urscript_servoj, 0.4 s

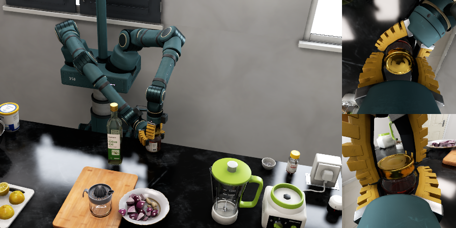R joints -31 98 21 55 -16 -41 152, 599 437 59, 65 76 -5, 76 -65 0, 63. L joints 46 49 40 77 126 -66 -95, 596 434 93, 0 0 -100, -98 20 0, 54. Torso joints 175. Camera 2154 764 1245, -82 -14 -55, -20 98 5
servoj([-0.5457, 1.7115, 0.3626, 0.9550, -0.2717, -0.7116, 2.6602]) # right
rq_move(71) # right
servoj([0.8113, 0.8579, 0.6946, 1.3471, 2.1955, -1.1479, -1.6599]) # left
rq_move(97) # left
set_torso([0.175])

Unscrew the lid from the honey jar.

servoj([-0.5455, 1.7110, 0.3629, 0.9562, -0.2710, -0.7139, 2.6588]) # right
rq_move(99) # right
servoj([0.8024, 0.8507, 0.6803, 1.3491, 2.2082, -1.1419, -1.5586]) # left
rq_move(128) # left
